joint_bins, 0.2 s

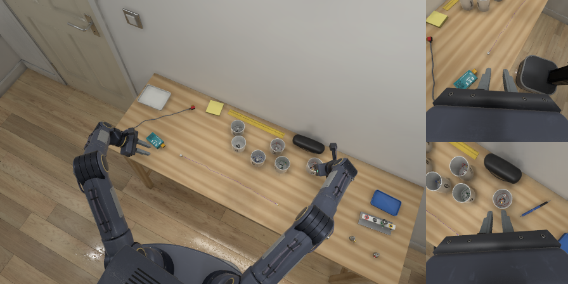R joints 18 53 -12 56 14 51 120, 657 -406 158, 35 20 -92, 45 -89 -2, 18. L joints 20 46 -21 75 39 71 51, 528 347 159, 16 -64 -75, -97 -26 1, 26. Torso joints 586. Camera 60 -153 1502, 39 15 -91, 29 -96 -4

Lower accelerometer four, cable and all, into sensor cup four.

146 106 147 152 129 131 93 55 125 149 135 110 128 129 126 61 128
